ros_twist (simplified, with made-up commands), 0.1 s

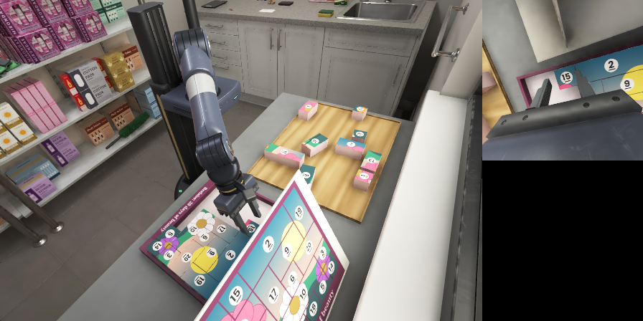R 607 -456 69, 34 -2 -94, -4 -100 0, 48. Base. Camera 845 -746 653, -46 56 -69, 83 56 -10

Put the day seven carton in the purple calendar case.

twist: {linear: {x: 0.064, y: 0.221, z: 0.039}, angular: {x: 0.01, y: 0.16, z: 0.00}}
gripper: {position: 0.048}
cmd_vel: {linear: {x: 0.000, y: 0.000}, angular: {z: 0.00}}
